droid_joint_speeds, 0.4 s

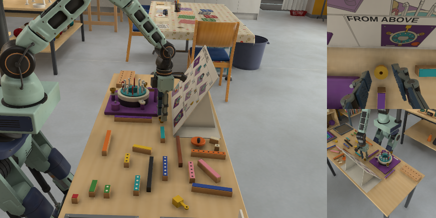R joints -21 43 1 97 -2 40 7, 514 197 44, 0 0 -100, 29 -96 0, 44. Torso joints 357. Base. Camera 497 -1003 686, 2 89 -46, 100 0 4

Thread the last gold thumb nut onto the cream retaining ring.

[0.00, 0.03, 0.00, 0.00, 0.00, -0.03, 0.00, 0.68, 0.000, 0.000, 0.000, 0.000]
